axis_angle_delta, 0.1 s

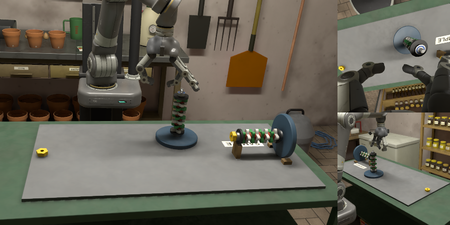R 564 192 242, 0 1 -100, 23 97 1, 42, tips 0 -34 158, 30 122 160, 0 32 160, -30 124 157. Base. Camera 1807 -28 713, -89 19 -41, 16 98 9

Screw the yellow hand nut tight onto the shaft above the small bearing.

position: 1.1 -4.8 -1.5; rotation: -0.11 0.09 -0.99 3.1; gripper: 4.2; thumb: 0.0 0.0 0.0; index: 0.0 0.4 -0.4; middle: 0.0 0.0 0.0; ring: 0.0 0.0 0.0
base: 0.0 0.0 0.0
